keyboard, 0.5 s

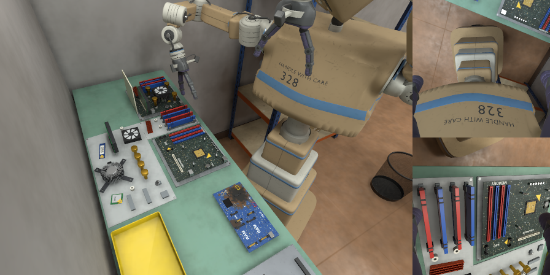R -56 588 840, 27 89 -36, 41 -44 -80, 126, tips 0 -74 146, 0 74 147. L 208 298 586, 0 100 0, -78 0 63, 126, tips 0 75 146, 0 -74 147. Base. Camera 719, 2 71 71, 100 -3 0

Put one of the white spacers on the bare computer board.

R> d27 f12 s32 i2 q14 j4
